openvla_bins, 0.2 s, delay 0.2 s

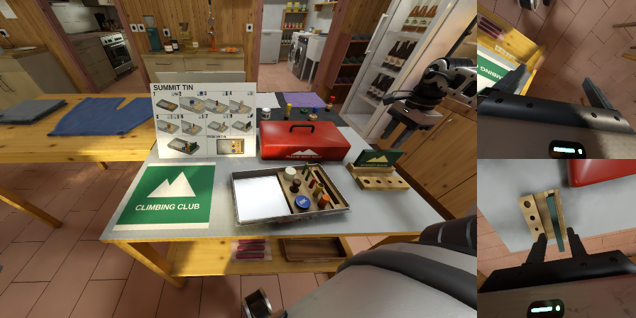R 515 -64 538, 0 73 68, -1 -68 73, 40. L -425 184 217, 0 73 68, -91 28 -30, 110. Base. Head -24 43. Camera 470, 0 -73 -68

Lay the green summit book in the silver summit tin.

128 128 128 128 128 128 93 128 128 128 128 128 128 255 128 128 128 128 128
